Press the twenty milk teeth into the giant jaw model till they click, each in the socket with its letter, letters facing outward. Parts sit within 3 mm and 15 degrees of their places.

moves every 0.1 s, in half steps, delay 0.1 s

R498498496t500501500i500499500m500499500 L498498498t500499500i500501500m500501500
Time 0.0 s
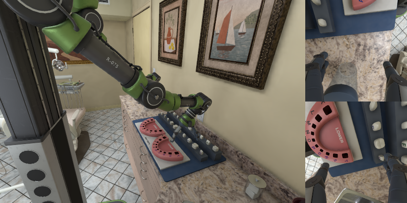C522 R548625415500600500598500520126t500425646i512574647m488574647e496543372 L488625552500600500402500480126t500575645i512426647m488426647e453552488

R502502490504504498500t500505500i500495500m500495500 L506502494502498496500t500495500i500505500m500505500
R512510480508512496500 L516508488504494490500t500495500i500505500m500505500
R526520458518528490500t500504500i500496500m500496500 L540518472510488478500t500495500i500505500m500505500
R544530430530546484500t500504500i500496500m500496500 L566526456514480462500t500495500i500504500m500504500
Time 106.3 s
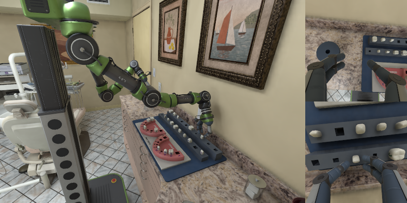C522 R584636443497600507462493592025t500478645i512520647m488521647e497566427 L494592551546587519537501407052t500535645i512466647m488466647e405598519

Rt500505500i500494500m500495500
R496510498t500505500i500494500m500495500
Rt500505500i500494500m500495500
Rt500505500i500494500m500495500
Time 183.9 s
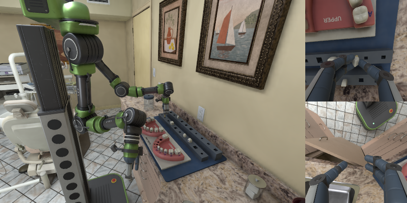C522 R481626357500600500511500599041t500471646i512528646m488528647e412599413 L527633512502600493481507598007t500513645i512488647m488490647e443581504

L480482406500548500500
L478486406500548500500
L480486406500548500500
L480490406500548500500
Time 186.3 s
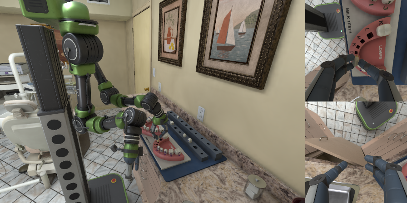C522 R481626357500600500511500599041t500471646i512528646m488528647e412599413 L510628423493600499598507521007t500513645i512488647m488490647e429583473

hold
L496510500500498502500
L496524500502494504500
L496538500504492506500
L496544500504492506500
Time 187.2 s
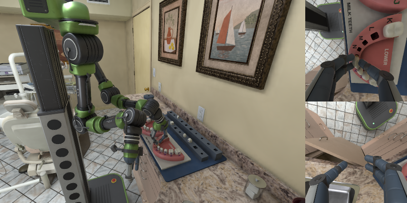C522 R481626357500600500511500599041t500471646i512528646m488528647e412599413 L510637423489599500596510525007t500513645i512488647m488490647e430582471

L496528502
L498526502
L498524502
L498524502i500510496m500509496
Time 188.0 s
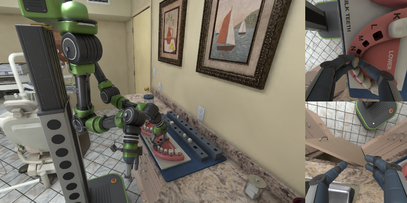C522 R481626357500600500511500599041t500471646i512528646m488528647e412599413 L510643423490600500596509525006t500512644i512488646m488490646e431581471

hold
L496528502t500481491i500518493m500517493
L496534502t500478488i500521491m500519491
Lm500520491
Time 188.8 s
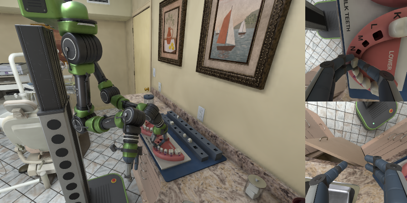C522 R481626357500600500511500599041t500471646i512528646m488528647e412599413 L510643423490600500596509525004t500510643i512487646m488490645e431581471

L494536502
hold
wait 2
L494520502t500489495i500511496m500510496
L494506502t500500501i500501500m500501500
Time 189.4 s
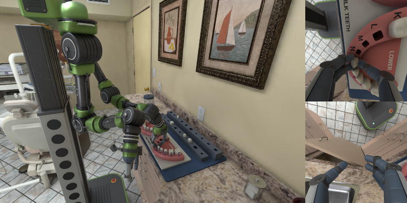C522 R481626357500600500511500599041t500471646i512528646m488528647e412599413 L510644423490600499596510525005t500510643i512488646m488490645e431581471

L496500502t500501500i500499500m500499500
L496496502t500502499i500498500m500498500
L496484502t500503499i500497500m500497500
R498498504 L496464506500498500500t500509501i500491501m500490501
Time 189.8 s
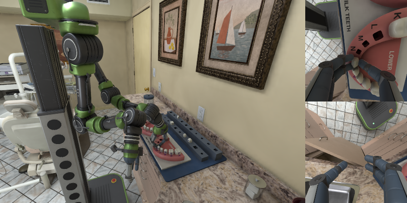C522 R482627357500600500511500599041t500471646i512528646m488528647e412599413 L510643423489599500596510525010t500514643i512486646m488488645e430582471

R504496514500498498500 L498434522500490498500t500519502i500480500m500478501
R516496528500496500500 L500412542500478498500t500517502i500483500m500480501
R538498552500492500500 L504410568500466496500i500490500m500488500
R560500576502488500500 L506418588500458496500t500505501m500496500
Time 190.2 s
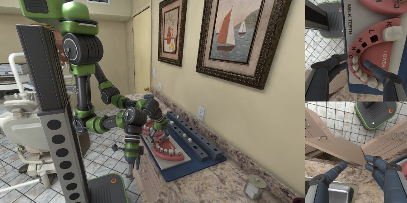C522 R483626358500600500510500599041t500471646i512528646m488528647e411599412 L510634426490600500595509530042t500529645i512470646m488471646e430583473

R574504596502486500500 L508432606500452496500
R582504606502484500500 L510440616500450496500
R584504610502484498500 L510448626500450496500
R584506612504482498500 L510452630502452496500
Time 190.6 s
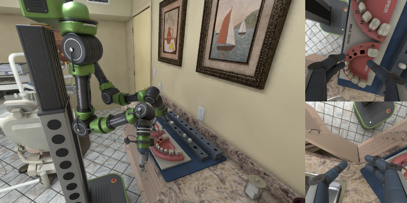C522 R494627372499600501503499600041t500471646i512528646m488528647e415600407 L512622442493600497584507553050t500534646i512467646m488467646e429585479

R584506612504482498500 L508460636502454496500
R584506612504482500500 L506464638502456496500
R586506612504484500500 L502468642502460498500
R584508612504484500500 L500470644502462498500
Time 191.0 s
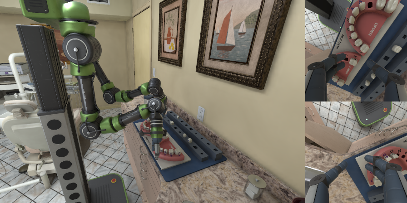C522 R509628391500600502492498600041t500471646i512528646m488528647e426601404 L514615464497600495567505574050t500534646i512467646m488467646e429587486

R584508610504484500500 L496472644502464498500
R584508610504484500500 L492476642502466498500
R584506610504484498500 L486478642504468498500
R584506612504482498500 L482480642504470498500
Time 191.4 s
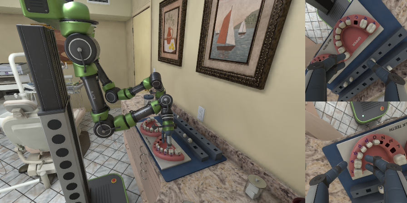C522 R523629410499600503483497599041t500471646i512528646m488528647e441600407 L514610488499600495549504587050t500534646i512467646m488467646e429589495

R584508612504482498500 L476480642504472498500
R584508610504482500500 L472482642502474498500
R584508610504484500500 L464482640502474498500
R584508608504484500500 L460484640502476498500
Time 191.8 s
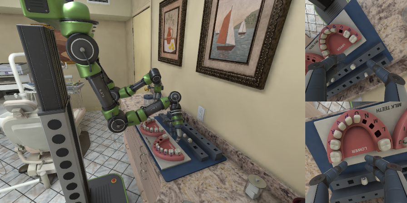C522 R538631429498600504473495596041t500471646i512528646m488528647e455596414 L511607512501600497534503594050t500534646i512467646m488467646e427591503

R582510606502484500500 L454484636504476498500
R576510598502484498500 L448484634504476498500
R558510578502488498500 L440484632504476498500
R540508554502492498500 L434486630502476498500
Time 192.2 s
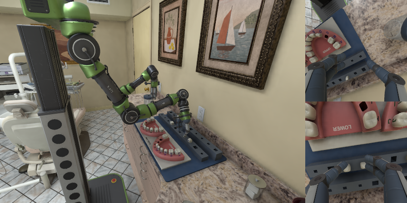C522 R552633447497600505464494593041t500471646i512528646m488528647e470589424 L504604535503600498520501598050t500534646i512467646m488467646e424592510

R520504528 L428486626502478498500
L424486622502478500500
L418486616504478500500
L414486612504478500500
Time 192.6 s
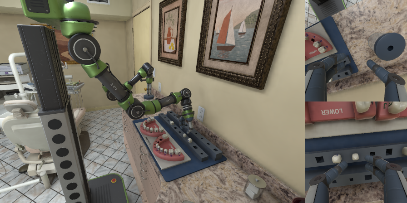C522 R557634454497600506461494592041t500471646i512528646m488528647e475585428 L493602557504600499507501600050t500534646i512467646m488467646e420593517

L406486608504478500500
L400486604502476500500
L394486598502476498500
L390486592504476498500
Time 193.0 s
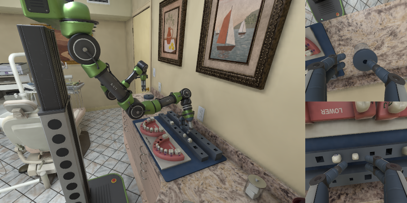C522 R557634454497600506461493592041t500471646i512528646m488528647e475585428 L475600578504600501492499600050t500534646i512467646m488467646e413595524

L384486586504476500500
L380486580504474500500
L376486572504472500500
L372486564504472500500
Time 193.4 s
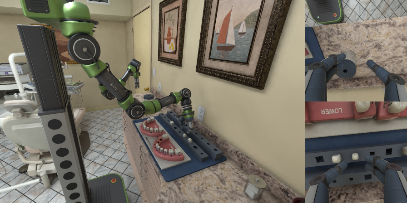C522 R557634454497600506461494592041t500471646i512528646m488528647e475585428 L456597593505600503477498597050t500534646i512467646m488467646e407596527

L368486554504470500500
L364484544504468500500
L360482534504466500500
L360482526504464502500
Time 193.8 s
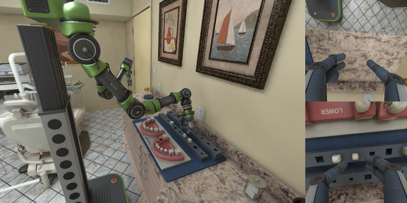C522 R557634454497600506461494592041t500471646i512528646m488528647e475585428 L434595602505600506460497592050t500534646i512467646m488467646e400597529

L362482514504460502500
L370484506504460502500
L396488498504466502500
L428492494502476502500
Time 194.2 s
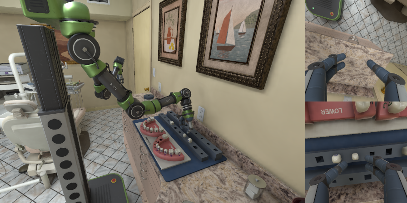C522 R557634454497600506461494592041t500471646i512528646m488528647e475585428 L411592605503600509441495581050t500534646i512467646m488467646e394598528

L460496494502486502500
hold
hold
hold
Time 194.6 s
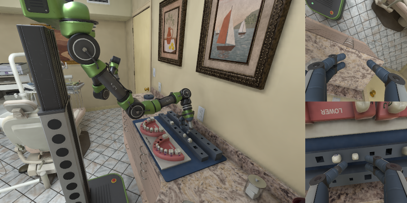C522 R557634454497600506461494592041t500471646i512528646m488528647e475585428 L404592605502599510435494575050t500534646i512467646m488467646e393598528

hold
hold
hold
L500498496
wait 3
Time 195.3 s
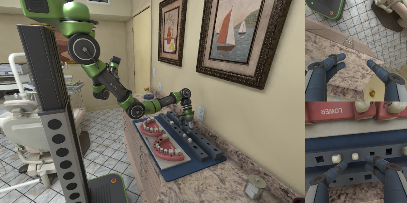C522 R557634454497600506461494592041t500471646i512528646m488528647e475585428 L404592605502599510434493575050t500534646i512467646m488467646e393598527

R498510498t500504500i500496500m500496500
R500522496502500500500t500505500i500495500m500495500
R500538496t500505500m500495500
R500546496t500505500i500495500m500495500
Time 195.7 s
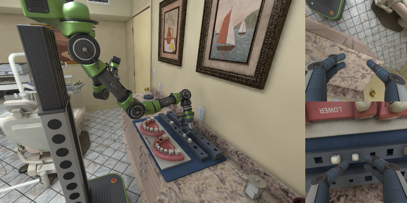C522 R557637454497600506461493592034t500474645i512525646m488525647e475585428 L404592605502599510434493575050t500534646i512467646m488467646e393598527

R498544496t500505500i500495500m500495500
R498536498t500505500i500495500m500495500
R498522498t500505500i500495500m500495500
Rt500505500i500495500m500495500
